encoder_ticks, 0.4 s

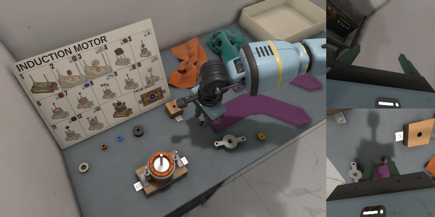R joints 89 101 -79 113 -91 73 -28, 326 -550 874, 0 1 -100, 64 -77 0, 35. L joints -37 7 -8 127 -1 -25 0, 172 197 652, 63 -16 -76, 18 98 -6, 110. Torso joints 415. Base. Camera 400 -170 1507, 8 -54 -84, -99 -15 0
3060,3200,1147,3329,1015,2884,1730,35,1632,2125,1952,3497,2033,1767,2050,110,415,0,0,2048

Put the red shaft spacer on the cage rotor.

3070,3214,1110,3315,1010,2853,1718,35,1632,2125,1952,3498,2033,1767,2050,110,415,0,0,2048
